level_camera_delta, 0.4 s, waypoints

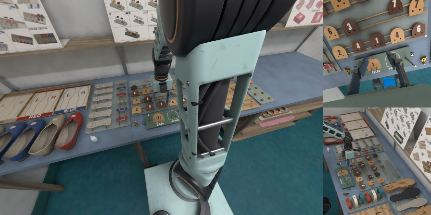R -1 477 430, 0 100 -1, 97 0 25, 66. Base. Camera 553, 0 77 64, 100 0 0

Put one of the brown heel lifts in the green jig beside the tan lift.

R504542528501500500500 B500500500
